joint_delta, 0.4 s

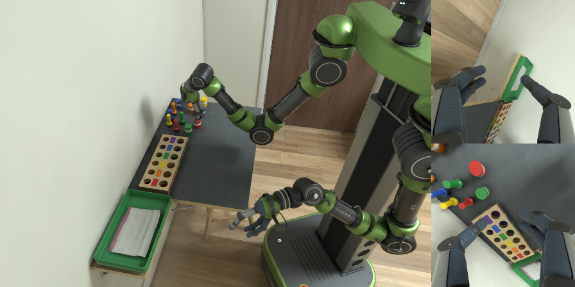R joints 27 25 115 -19 -103 -160, 512 -485 172, 0 0 -100, -54 84 0, 54, tips 0 -36 146, 12 35 146, -12 35 146. L joints -28 -17 139 -41 -46 -146, 499 108 162, 71 1 -71, 71 0 71, 60, tips 0 39 145, 12 -38 146, -12 -38 147. Torso joints 506. Base. Camera 739 599 1045, -22 -69 -69, -95 30 0

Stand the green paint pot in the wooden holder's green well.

R498500502499499500501t500500500i500500500m500500500 L503499500503502499501t500500500i500500500m500500500 B493482517
